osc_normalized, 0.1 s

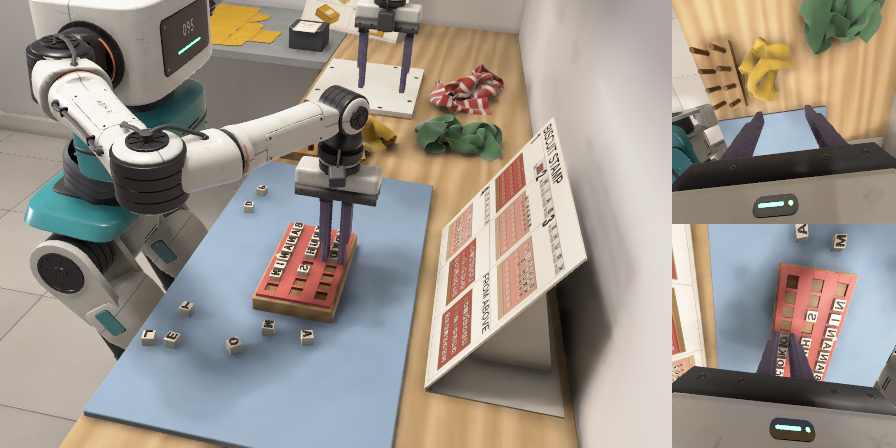R 470 -210 58, 0 0 -100, -100 2 0, 17. L 481 227 203, 0 0 -100, 100 -2 0, 77. Base. Camera 602 -1035 664, -13 83 -55, 98 19 5

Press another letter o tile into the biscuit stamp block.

[0.000, 0.000, 0.003, 0.000, 0.000, 0.000, 0.58, 0.000, 0.000, 0.000, 0.000, 0.000, 0.000, -0.20, 0.000, 0.000, 0.000]
